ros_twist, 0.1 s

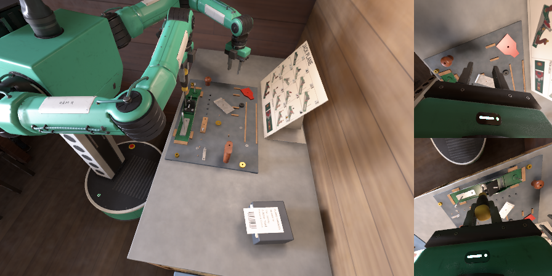R 419 178 227, 0 0 -100, -1 100 0, 28. L 585 424 144, 1 0 -100, 94 -35 1, 47. Base. Camera 694 -435 716, -15 57 -81, 95 31 4

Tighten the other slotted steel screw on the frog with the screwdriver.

right_twist: {linear: {x: 0.001, y: 0.003, z: 0.004}, angular: {x: 0.00, y: 0.00, z: 0.00}}
right_gripper: {position: 0.000}
left_twist: {linear: {x: 0.000, y: 0.000, z: 0.000}, angular: {x: 0.00, y: 0.00, z: 0.00}}
left_gripper: {position: 0.047}
cmd_vel: {linear: {x: 0.000, y: 0.000}, angular: {z: 0.00}}
